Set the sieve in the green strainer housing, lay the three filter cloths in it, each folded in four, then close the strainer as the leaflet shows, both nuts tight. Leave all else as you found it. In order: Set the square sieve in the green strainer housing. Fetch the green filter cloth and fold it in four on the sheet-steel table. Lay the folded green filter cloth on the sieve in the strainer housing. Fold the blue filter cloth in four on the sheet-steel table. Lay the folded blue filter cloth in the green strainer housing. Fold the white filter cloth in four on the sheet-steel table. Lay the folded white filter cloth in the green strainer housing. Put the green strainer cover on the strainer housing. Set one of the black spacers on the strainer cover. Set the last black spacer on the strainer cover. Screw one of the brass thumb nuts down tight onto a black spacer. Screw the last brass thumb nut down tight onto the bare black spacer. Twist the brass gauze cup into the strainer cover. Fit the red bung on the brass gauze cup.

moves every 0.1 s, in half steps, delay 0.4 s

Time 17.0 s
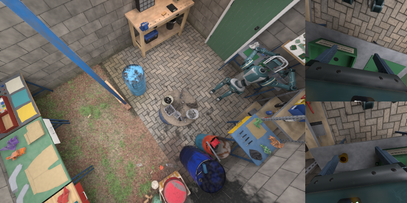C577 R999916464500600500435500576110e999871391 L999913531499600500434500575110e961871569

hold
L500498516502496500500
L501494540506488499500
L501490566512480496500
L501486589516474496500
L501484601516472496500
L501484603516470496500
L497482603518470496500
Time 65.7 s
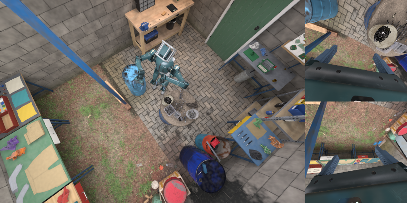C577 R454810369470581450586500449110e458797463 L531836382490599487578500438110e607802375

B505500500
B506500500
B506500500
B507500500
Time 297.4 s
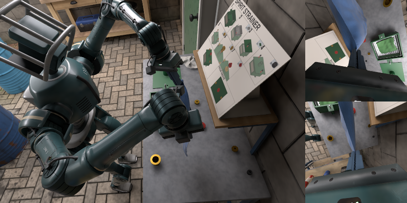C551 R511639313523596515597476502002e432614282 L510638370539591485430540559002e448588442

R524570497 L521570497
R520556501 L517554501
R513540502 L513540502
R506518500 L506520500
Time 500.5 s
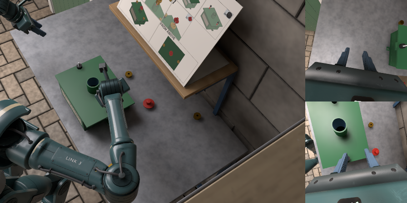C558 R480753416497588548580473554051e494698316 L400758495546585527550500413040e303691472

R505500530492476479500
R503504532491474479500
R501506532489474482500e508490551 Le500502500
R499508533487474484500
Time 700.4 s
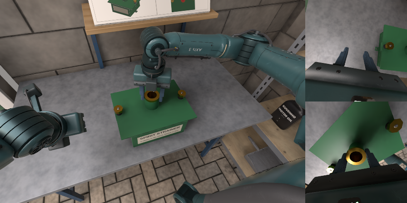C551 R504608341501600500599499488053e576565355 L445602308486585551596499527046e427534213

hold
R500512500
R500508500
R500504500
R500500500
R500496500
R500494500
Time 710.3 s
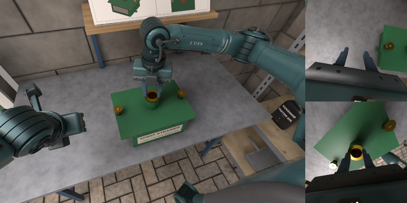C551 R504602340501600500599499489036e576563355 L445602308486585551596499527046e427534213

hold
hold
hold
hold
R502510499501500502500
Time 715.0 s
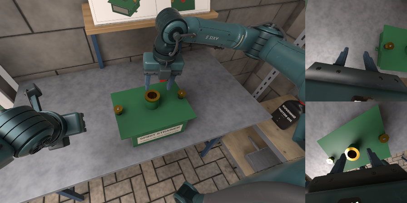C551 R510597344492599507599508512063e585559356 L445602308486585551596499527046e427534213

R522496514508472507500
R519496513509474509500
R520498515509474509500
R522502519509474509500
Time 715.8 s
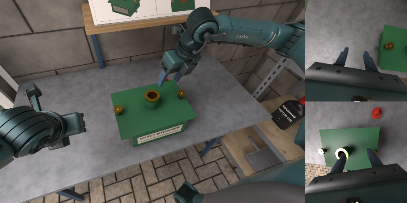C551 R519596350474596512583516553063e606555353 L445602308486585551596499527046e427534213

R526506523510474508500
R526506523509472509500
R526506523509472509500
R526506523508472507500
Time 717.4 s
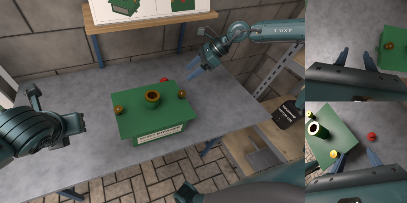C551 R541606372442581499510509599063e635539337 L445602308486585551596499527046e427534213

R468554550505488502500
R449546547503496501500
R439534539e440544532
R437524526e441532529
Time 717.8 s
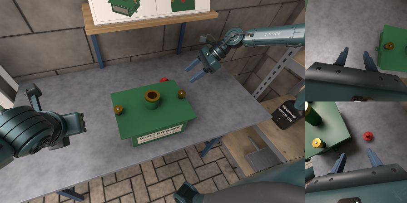C551 R545616380437578492490502599063e631544340 L445602308486585551596499527046e427534213

R442516518
R454510510
R472504506
R489502500500500500500
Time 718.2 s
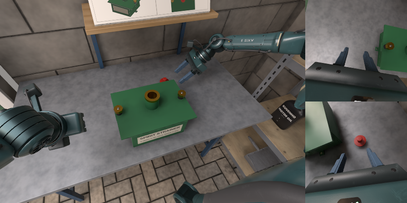C551 R535626390437577490485500599063e619555347 L445602308486585551596499527046e427534213

hold
hold
hold
R493508499500500500473
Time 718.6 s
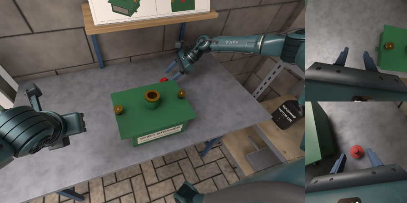C551 R525629393437577490485500599063e610559351 L445602308486585551596499527046e427534213

R486516498
R483522497
R483520497
R490512498
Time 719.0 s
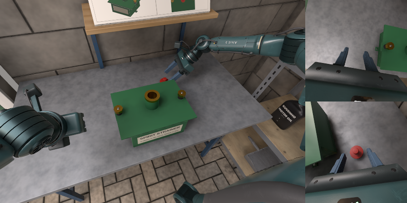C551 R524629393437577490485500599062e610560351 L445602308486585551596499527046e427534213

hold
hold
R500500500500500500464
hold
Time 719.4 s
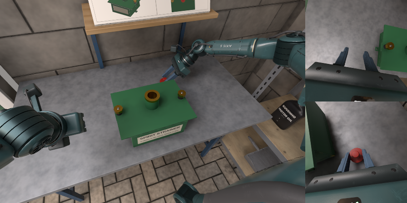C551 R521633392437577490485500599036e607562351 L445602308486585551596499527046e427534213

hold
hold
hold
hold
hold
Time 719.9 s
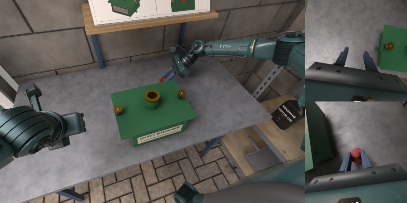C551 R521633392437577490485500599023e607562351 L445602308486585551596499527046e427534213

hold
R510488498
R523476496
R540470495
R552470489
R559470484
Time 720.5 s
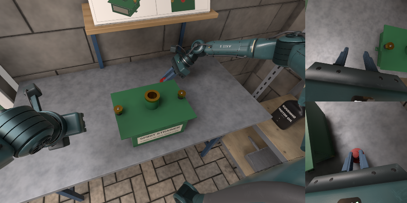C551 R521633392437577490485500599018e607562351 L445602308486585551596499527046e427534213

R556470479
R550466471
R542460466
R531456462
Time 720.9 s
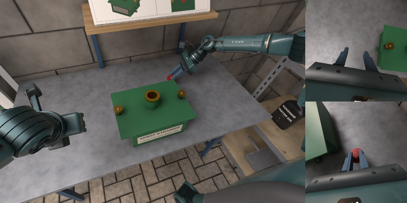C551 R530627390437577491485500599018e615557349 L445602308486585551596499527046e427534213

R523456459
R511452457
R498450457
R489450457
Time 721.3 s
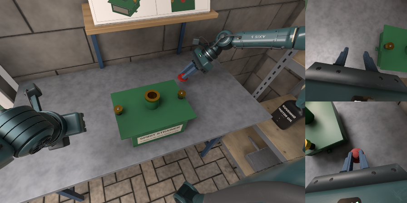C551 R540620385437577491485500599018e626549344 L445602308486585551596499527046e427534213

R485450456
R479454454
R474460452
R469468450
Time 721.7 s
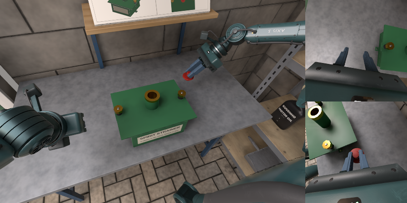C551 R542608374437577491485500599018e633541338 L445602308486585551596499527046e427534213

R463476448
R459482448
R457488449
R455492450
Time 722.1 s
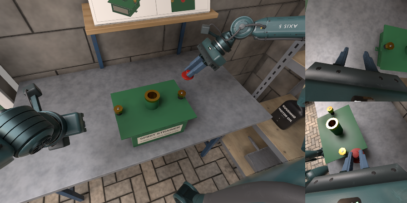C551 R537598364437577491485500599018e636538335 L445602308486585551596499527046e427534213

R453494453
R451496461
R455498468
R465500476
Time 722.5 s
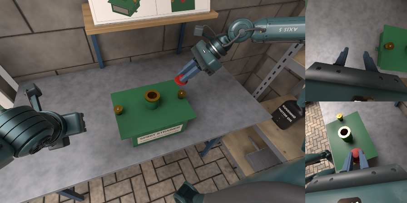C551 R528594352437577490485500599018e635539337 L445602308486585551596499527046e427534213

R476502485
R488500492
R497500497
hold
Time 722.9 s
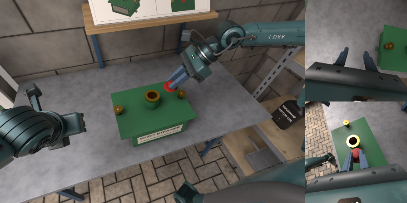C551 R518594344437577490485500599018e628545342 L445602308486585551596499527046e427534213

hold
R483500497
R467502495
R463502495e463518521
R462502493
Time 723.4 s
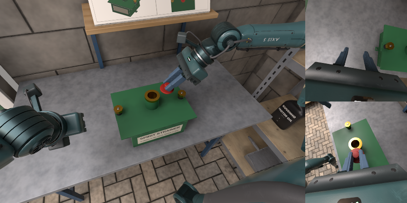C551 R516594342437577490485500599018e625547344 L445602308486585551596499527046e427534213

R464506492
R467512495
R479508498
hold
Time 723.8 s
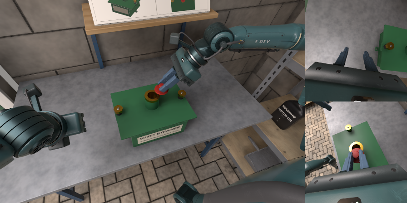C551 R510594341437577490485500599018e620551347 L445602308486585551596499527046e427534213

hold
hold
hold
R500502500
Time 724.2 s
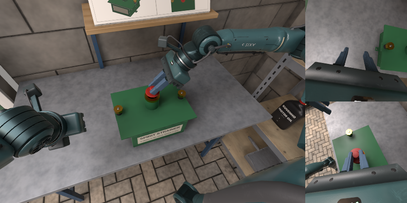C551 R503596340437577490485500599018e613555350 L445602308486585551596499527046e427534213

R500506500
R500508500
R500510500
R500510500
R500508500
R500508500
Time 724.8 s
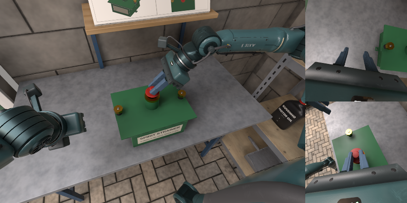C551 R503597340437577490485500599018e613555350 L445602308486585551596499527046e427534213

R500508500
R500508500
R500510500
R500510500
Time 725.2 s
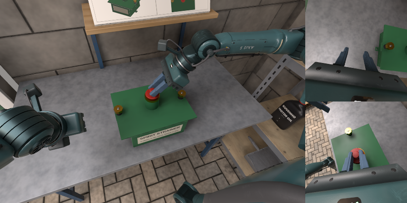C551 R503599340437577490485500599018e613556350 L445602308486585551596499527046e427534213

R500512500
R500500500
hold
hold
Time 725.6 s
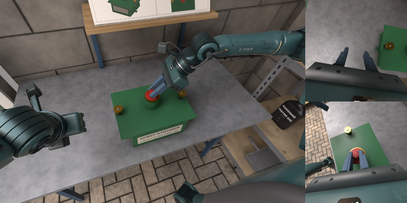C551 R503600340436577490485500599018e613556350 L445602308486585551596499527046e427534213

hold
hold
hold
R500502500
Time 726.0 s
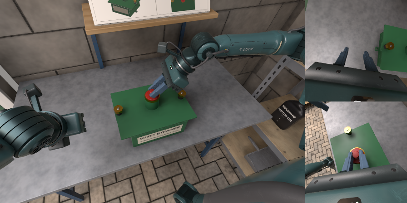C551 R503600340437577490485500599018e613556350 L445603308486585551596499527046e427534213

R500506500
R500510500
R500514500
R500518500
R500522500
R500526500
R500530500
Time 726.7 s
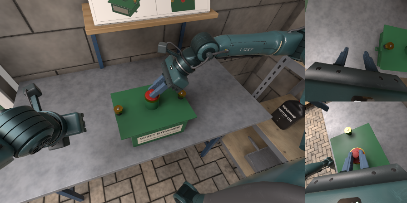C551 R503600340436576490485500599018e613556350 L445602308486585551596499527046e427534213

R500534500
R500538500
R500542500
R500546500
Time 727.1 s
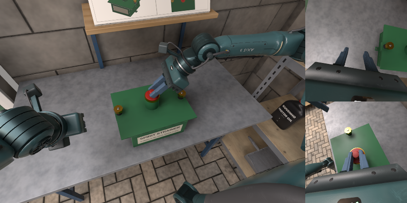C551 R503600340435575490485500599018e613556350 L445602308486585551596499527046e427534213

R497504503499500498500 L497504503
R497504503499500498500
hold
hold
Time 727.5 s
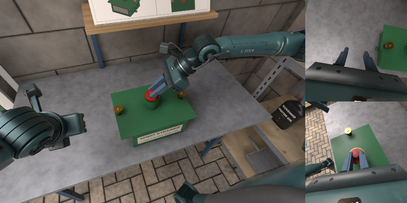C551 R503600340434574491485499599018e614556350 L445602308486585551596500527046e427534213

hold
hold
R502500499499500498500
R502498499500500496500
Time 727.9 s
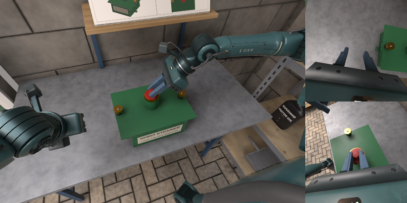C551 R503600341434574490485499599018e614556350 L444603308486585551596499527046e427534213

R504498498499500494500
R504496498500500496500
hold
hold
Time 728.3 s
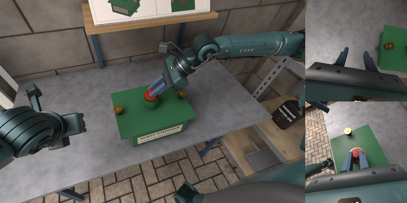C551 R503600340435575490485500599018e614556350 L445603308486585551596499527046e427534213

hold
R497504499
R497506499498502501500
hold
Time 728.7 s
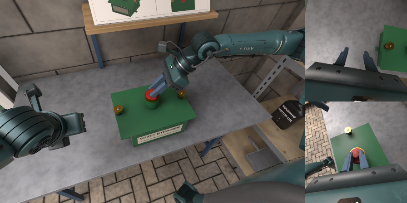C551 R504599340437577490485500599018e613556350 L445603308486585551596499527046e427534213

hold
R500502500502500499540 L500500500500500500540
R500502500502500499540 L500500500500500500540
R500502500499500498540 L500500500500500500540
R500502500499500498540 L500500500500500500540
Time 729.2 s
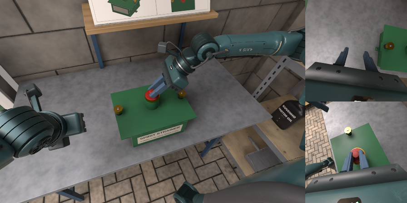C551 R503600340436576490486501599018e613556350 L445603308486585551596499527046e427534213

R499502498500500500540 L500500500500500500540
R499502498500500500540 L500500500500500500536
R500500500500500500540
R500498500500500500540
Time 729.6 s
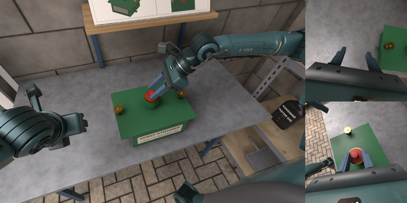C551 R503600340437577491486500599038e613556350 L445603308486585551596499527065e427534213

R500498500500500500535
hold
hold
hold
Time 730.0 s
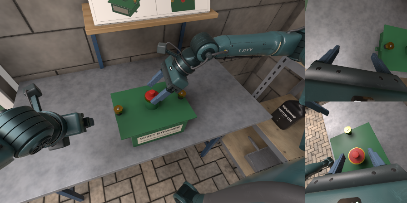C551 R503600340437577491486500599075e613557350 L445602308486585551596499527101e427534213

R501498502
R510486502 L497496499
R521470503 L496492495
R536456506499504498500 L494488492
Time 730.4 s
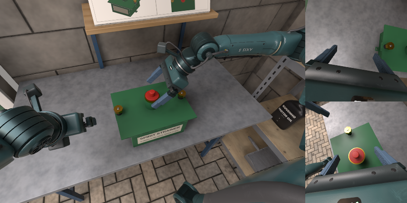C551 R503600340437577491486500599110e613556350 L445602308486585551596499527110e427534213

R548450509500508496500 L491486491
R557452514500510496500 L490484492
R560456517499512494500 L491484491
R564460519500514491500 L491486491
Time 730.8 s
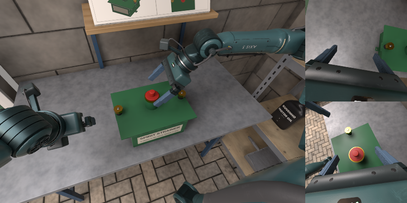C551 R506597341437577491486500599110e615554349 L444602308486585551596499527110e427533212

R566464520500514491500 L490486492
R566468520500514491500 L490484492
R567472522499514494500 L491484491
R564476519499512494500 L491486491
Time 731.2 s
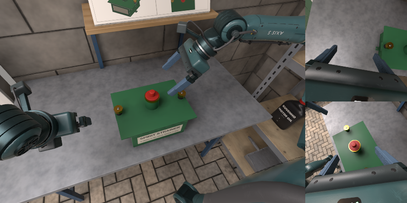C551 R516587343439579495492501600110e626546344 L443599306486585551596499527110e427532209

R557478518499510494500 L492488493
R544484515500508496500 L493490494
R532490512501506497500 L496494495
R516496506
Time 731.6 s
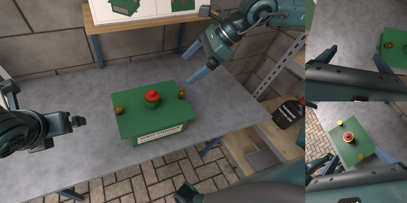C551 R533579348444583502505501600110e637537334 L440595304486585551596499527110e427530206

R503500501499500498500
hold
hold
hold
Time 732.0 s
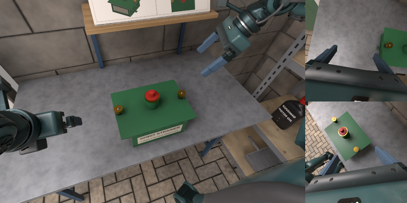C551 R542575351447584506511500599110e643532326 L439593302486585551596499527110e426530204

hold
hold
hold
hold
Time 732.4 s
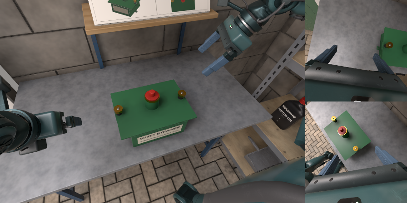C551 R543575352447585506511500599110e643532326 L439593302486585551596499527110e426530203

hold
hold
hold
hold
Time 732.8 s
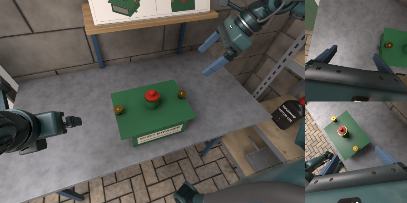C551 R543575352447585506511500599110e643532326 L439593302486585551596499527110e426530203

hold
hold
